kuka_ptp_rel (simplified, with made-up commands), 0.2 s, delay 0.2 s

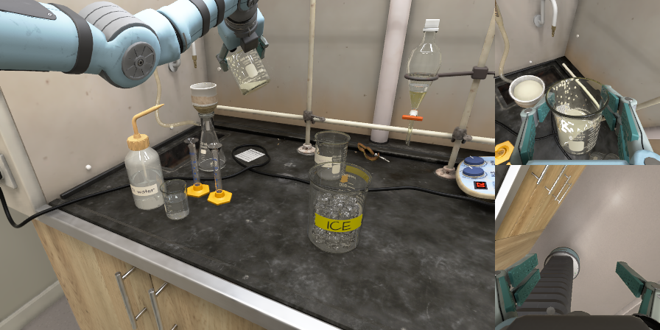R joints 70 0 45 0 -115 0, 553 -211 206, 0 0 -100, 0 -100 0, 120. L joints 59 49 46 -13 -75 -109, 422 759 293, 9 79 -60, 93 15 34, 78. Torso joints 488. Camera 318 -11 400, 12 88 -46, 99 -16 -5

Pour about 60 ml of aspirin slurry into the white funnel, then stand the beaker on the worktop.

R: PTP_REL {A1 0.16, A2 0.02, A3 -0.42, A4 0.02, A5 0.24, A6 -0.01}
L: PTP_REL {A1 0.36, A2 -0.25, A3 -0.48, A4 -0.41, A5 0.20, A6 0.07}
L: GRIP(65.7)
